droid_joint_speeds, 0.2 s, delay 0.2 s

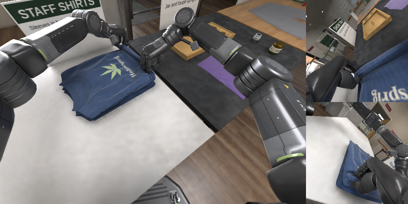R joints 90 26 -72 60 124 -82 -79, 575 -67 73, -1 25 -97, -33 91 24, 4, tips 13 31 124, 22 49 125, 2 50 127, -12 49 122, -28 49 109. L joints 100 12 -92 43 98 -39 -22, 768 46 72, 28 -2 -96, -67 72 -21, 2, tips 18 -39 124, 27 -57 125, 8 -56 127, -13 -50 121, -28 -52 109. Torso joints 179. Base. Head -9 46. Camera 157 -13 449, 56 -10 -82, -15 -99 3

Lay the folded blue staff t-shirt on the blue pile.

[0.07, -0.02, -0.05, -0.03, -0.10, -0.05, 0.03, 0.88, -0.023, -0.219, 0.090, 0.015, 0.201, 0.055, -0.008, 0.143, 0.031, 0.000, 0.103, 0.001, -0.006, 0.097, 0.005, -0.01, -0.08, 0.02, -0.11, 0.01, -0.01, -0.04, 0.86, -0.022, 0.235, 0.090, 0.011, -0.136, 0.035, -0.003, -0.135, 0.030, -0.005, -0.112, 0.001, -0.005, -0.087, 0.005, 0.000, 0.000, 0.000, 0.00, 0.00, 0.00]
